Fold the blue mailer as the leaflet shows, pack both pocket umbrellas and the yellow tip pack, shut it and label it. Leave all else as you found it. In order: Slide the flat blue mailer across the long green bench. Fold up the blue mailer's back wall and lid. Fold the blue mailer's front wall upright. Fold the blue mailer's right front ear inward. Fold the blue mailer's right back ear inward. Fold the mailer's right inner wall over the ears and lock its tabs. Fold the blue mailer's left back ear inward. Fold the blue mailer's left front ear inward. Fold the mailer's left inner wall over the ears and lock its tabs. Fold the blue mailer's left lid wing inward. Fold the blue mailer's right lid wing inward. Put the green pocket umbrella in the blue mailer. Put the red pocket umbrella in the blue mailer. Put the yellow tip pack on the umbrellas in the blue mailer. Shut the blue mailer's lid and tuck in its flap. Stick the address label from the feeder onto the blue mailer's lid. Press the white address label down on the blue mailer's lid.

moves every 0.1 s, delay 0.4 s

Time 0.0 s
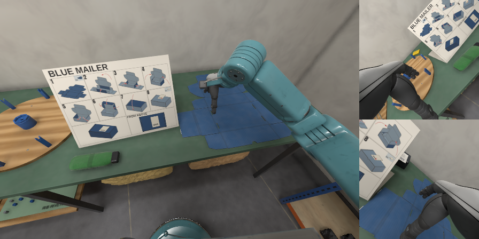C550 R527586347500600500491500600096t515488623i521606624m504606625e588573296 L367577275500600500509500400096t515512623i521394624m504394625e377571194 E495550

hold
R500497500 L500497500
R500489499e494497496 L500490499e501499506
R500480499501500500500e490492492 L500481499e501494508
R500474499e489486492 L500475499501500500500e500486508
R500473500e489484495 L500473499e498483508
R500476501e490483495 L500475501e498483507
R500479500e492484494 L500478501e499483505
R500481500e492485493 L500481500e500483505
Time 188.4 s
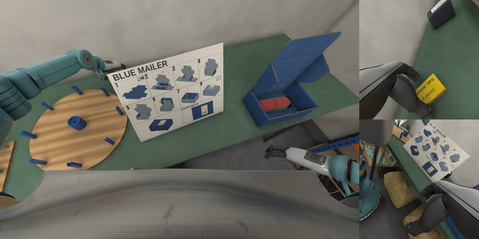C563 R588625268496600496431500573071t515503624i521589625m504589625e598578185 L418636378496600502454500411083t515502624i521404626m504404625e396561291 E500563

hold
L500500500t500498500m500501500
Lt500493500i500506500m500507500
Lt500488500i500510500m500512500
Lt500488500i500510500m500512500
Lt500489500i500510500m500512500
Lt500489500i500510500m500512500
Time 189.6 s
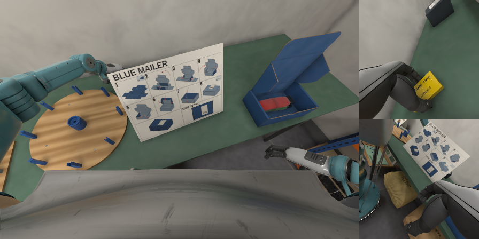C563 R588625268496600496431500573071t515503624i521589625m504589625e598578185 L418640378496600502454500411053t515487625i521419626m504420626e399564292 E500563

Lt501482497i500509498
Lt501482497i500512498m500509498
hold
hold
hold
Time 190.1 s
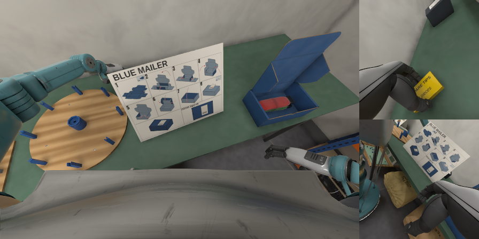C563 R588625268496600496431500573071t515503624i521589625m504589625e598578185 L418640378496600502454500411050t515486625i521421626m504421626e399564292 E500563

hold
L500495500
L500489500
L500476500
L500465500
L500470500e488480498
L500487500
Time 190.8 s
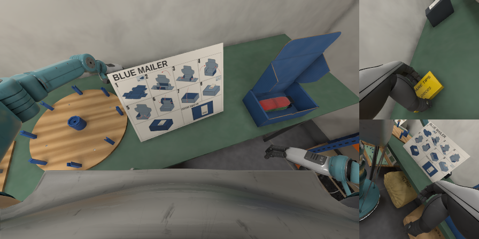C563 R588625268496600496431500573071t515503624i521589625m504589625e598578185 L418639378495600502454500411049t515486624i521422625m504422625e397563291 E500563

hold
hold
hold
R485500512504498504500 L515484501500498500500
R469500525508496508500 L529469502500497500500
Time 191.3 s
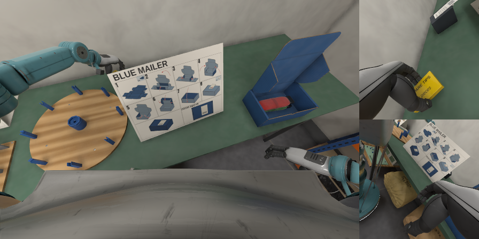C563 R588625268496600496431500573071t515503624i521589625m504589625e598579185 L418627379495600502454500411049t515486624i521422625m504422625e393556291 E500563

R463495531510494510500 L535460501500496500500
R463490530511494511500 L532460497500496500500
R462485528511495511500 L529458493500496500500
R462483526510495511500 L528457490500496500500
R461484524510495510500 L527457487500497500500e498477502
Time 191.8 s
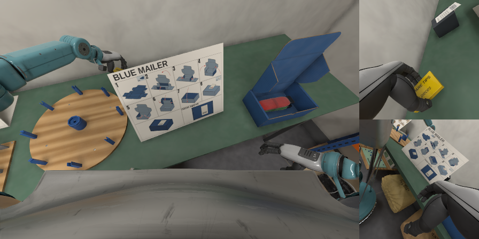C563 R581625274490600501430492571071t515503624i521589625m504589625e598582188 L424621379496600502456500410049t515486624i521422625m504422625e393553292 E500563

R459488522509495510500e487521520 L526457485499497500500
R456491520509496509500 L523457483499496500500
R457494517508496508500 L522457482500496499500
R473497510505497505500 L521458480500496500500
R490499503 L521457478499497500500
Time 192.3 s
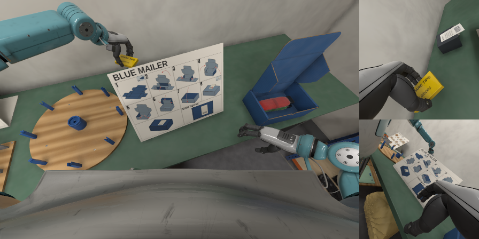C563 R561618288471594517427467560071t515503624i521589625m504589625e596591198 L439599375495600502462500407049t515486624i521422625m504422625e391542293 E500563

L522458475499496500500
L521460473500496500500
L520464470500495500500e505476500
L519469470499495500500e505479500
L513481480499496500500e503487500
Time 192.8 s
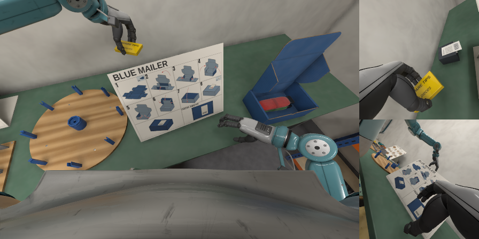C563 R544615296460588524428453551071t515503624i521589625m504589625e590599205 L451577365495600502469500405049t515486624i521422625m504422625e391531292 E500563

hold
L500500499
hold
L500500500
hold
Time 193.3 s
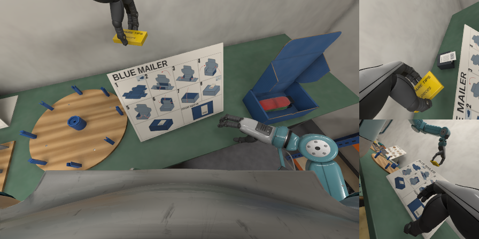C563 R544615295460588524428453551071t515503624i521589625m504589625e590599205 L461559351495600502478500403049t515486624i521422625m504422625e393521292 E500563

hold
R501500500
hold
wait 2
B499498501
B499494502
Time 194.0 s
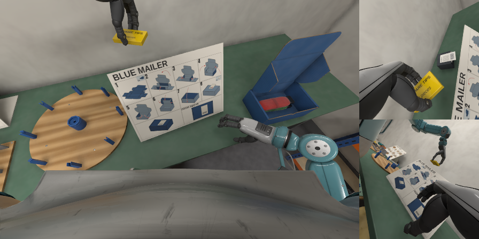C563 R544615295460588524428453551071t515503624i521589625m504589625e590599205 L461560351495600501477500403049t515486624i521422625m504422625e393521292 E500563

B497488503
B496482505
R501501500 B494475508
B493469510
B492463511
B491458512
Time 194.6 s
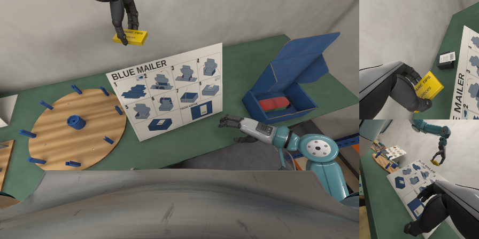C563 R544615295460588524428453551071t515503624i521589625m504589625e590598205 L461560351495600501477500403049t515486624i521422625m504422625e394521292 E500563

B490454514
B489449516
B488445517
B487441518
B486438519
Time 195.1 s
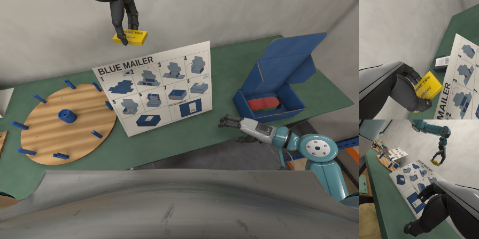C563 R544615295460588524428453551071t515503624i521589625m504589625e593599205 L461560351495600501477500403049t515486624i521422625m504422625e395521291 E500563

B486435520
B486433521
B486431521
B485430521
B485429521
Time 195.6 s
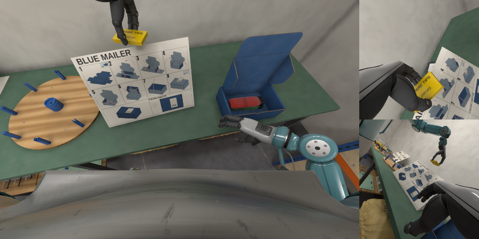C563 R544615295460588524428453551071t515503624i521589625m504589625e594599205 L461560351495600501477500403049t515486624i521422625m504422625e396521291 E500563

B485429522
B485430522
B485432521
B486433520
B486435520
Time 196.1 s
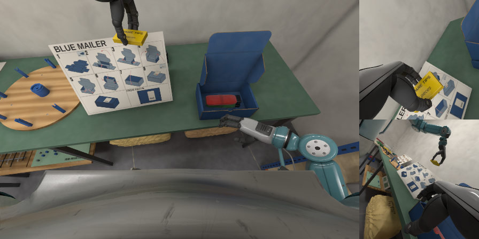C563 R544615295460588524428453551071t515503624i521589625m504589625e594599205 L461560351495600501477500403049t515486624i521422625m504422625e396521291 E500563

B487438519
B487442518
B488446517
B489450515
B490455513
